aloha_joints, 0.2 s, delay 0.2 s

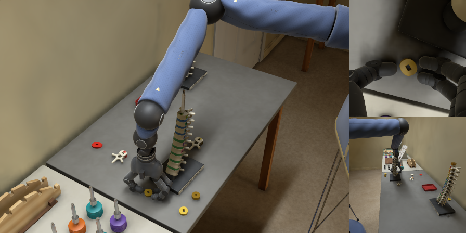R joints 98 8 -121 85 -61 10 -1, 800 61 2, 0 0 -100, -98 19 0, 35, tips 0 -29 158, 15 28 159, -15 28 159. Torso joints 617. Base. Camera 597 1093 1183, 8 -78 -62, -99 -11 0
[1.708, 0.141, -2.111, 1.491, -1.060, 0.166, -0.020, 0.23, 0.000, -0.029, 0.158, 0.015, 0.028, 0.159, -0.015, 0.028, 0.159, 0.617, 0.000, 0.000, 0.000]

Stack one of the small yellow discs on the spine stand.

[1.707, 0.141, -2.112, 1.491, -1.059, 0.164, -0.020, 0.15, 0.000, -0.021, 0.156, 0.015, 0.020, 0.158, -0.015, 0.021, 0.158, 0.617, 0.000, 0.000, 0.000]
